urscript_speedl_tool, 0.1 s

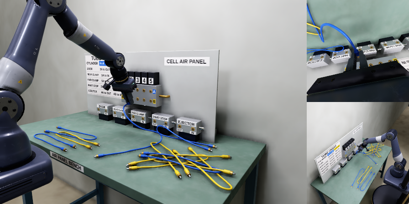R -116 211 1070, 23 89 38, -86 0 51, 12. Base. Camera 390, 0 20 98, 100 1 0

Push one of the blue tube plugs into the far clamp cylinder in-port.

speedl(in_tool([-0.010, 0.022, 0.208, 0.14, 0.01, 0.28]), a=5)
rq_move(255)
set_base([0.000, 0.000, 0.00])
